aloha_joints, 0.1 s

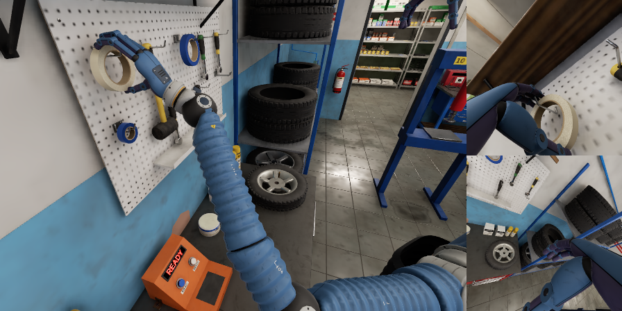R joints 162 8 -95 52 -62 110 -132, 437 53 993, 0 0 -100, 100 0 0, 116, tips 15 -27 139, 23 111 142, 6 111 142, -11 111 137. L joints -27 106 66 75 -2 -42 78, 636 940 913, 70 71 -6, 8 -17 -98, 104, tips 15 14 142, 23 -105 142, 6 -105 142, -10 -102 138. Torso joints 400. Camera -11 925 1023, 76 -35 -54, -43 -90 -1
[-0.476, 1.854, 1.161, 1.309, -0.040, -0.735, 1.364, 0.89, 0.015, 0.014, 0.142, 0.023, -0.105, 0.142, 0.006, -0.105, 0.142, -0.010, -0.102, 0.138, 2.831, 0.135, -1.659, 0.914, -1.083, 1.918, -2.299, 1.00, 0.015, -0.027, 0.139, 0.023, 0.111, 0.142, 0.006, 0.111, 0.142, -0.011, 0.111, 0.137, 0.400]

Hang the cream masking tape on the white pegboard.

[-0.481, 1.845, 1.158, 1.318, -0.055, -0.736, 1.379, 0.76, 0.015, -0.001, 0.144, 0.022, -0.092, 0.143, 0.007, -0.098, 0.143, -0.010, -0.099, 0.138, 2.831, 0.135, -1.659, 0.915, -1.083, 1.918, -2.299, 1.00, 0.015, -0.027, 0.139, 0.023, 0.111, 0.142, 0.006, 0.111, 0.142, -0.011, 0.111, 0.137, 0.400]
